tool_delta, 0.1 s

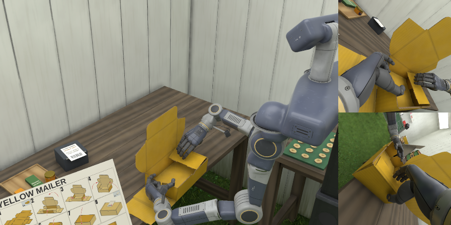R 87 1031 1414, -47 88 2, -47 -23 -85, 55, tips 15 12 124, 21 83 125, 4 82 125, -12 82 122, -27 81 111. L -23 1026 1230, 42 5 91, 91 -3 -42, 51, tips 19 0 122, 15 -88 125, 6 -44 75, -10 -40 66, -22 -39 60. Base. Camera 1904, 0 50 87, 100 0 0

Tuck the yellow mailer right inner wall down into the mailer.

R502498518531499500499t500499500i500498500l499503498 L487503501499501499505t482503497i495496499m500500500l500500500
